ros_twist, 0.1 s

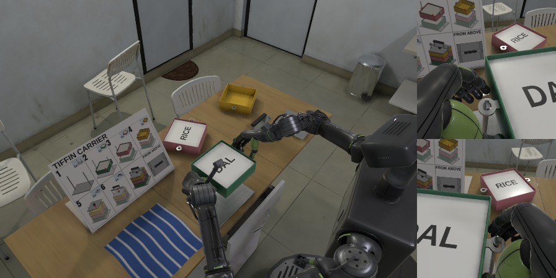R 489 -65 194, 20 51 -84, 92 -39 -3, 55, tips -3 16 121, 13 89 124, 2 83 125, -12 85 122, -27 87 109. L 538 111 185, -13 -59 -80, -99 16 4, 61, tips 14 -9 124, 21 -85 125, 4 -84 125, -12 -85 122, -27 -87 109. Base. Camera 199 701 1058, 35 -63 -69, -87 -50 1

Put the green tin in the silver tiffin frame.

right_twist: {linear: {x: 0.000, y: 0.000, z: 0.000}, angular: {x: 0.00, y: 0.00, z: 0.00}}
right_gripper: {position: 0.058}
right_thumb: {thumb_x: 0.000, thumb_y: 0.000, thumb_z: 0.000}
right_index: {index_x: 0.000, index_y: 0.000, index_z: 0.000}
right_middle: {middle_x: 0.000, middle_y: 0.000, middle_z: 0.000}
right_ring: {ring_x: 0.000, ring_y: 0.000, ring_z: 0.000}
right_little: {little_x: 0.000, little_y: 0.000, little_z: 0.000}
left_twist: {linear: {x: 0.000, y: 0.000, z: 0.000}, angular: {x: 0.00, y: 0.00, z: 0.00}}
left_gripper: {position: 0.045}
left_thumb: {thumb_x: 0.000, thumb_y: 0.000, thumb_z: 0.000}
left_index: {index_x: 0.000, index_y: 0.000, index_z: 0.000}
left_middle: {middle_x: 0.000, middle_y: 0.000, middle_z: 0.000}
left_ring: {ring_x: 0.000, ring_y: 0.000, ring_z: 0.000}
left_little: {little_x: 0.000, little_y: 0.000, little_z: 0.000}
cmd_vel: {linear: {x: 0.000, y: 0.000}, angular: {z: 0.00}}
